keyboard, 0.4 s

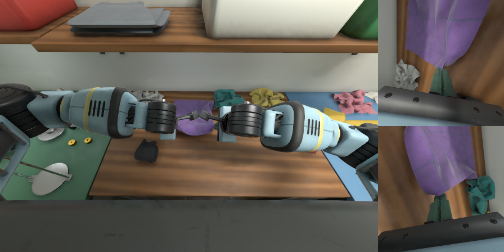R 115 413 291, -8 85 52, 6 -52 85, 2. L -67 415 299, 0 85 52, 0 52 -85, 2. Base. Head 0 54. Camera 1269, 0 82 58, 100 0 0

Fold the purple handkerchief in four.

R> a1 w1 x2 L> x2 B -86 -10 -0.3
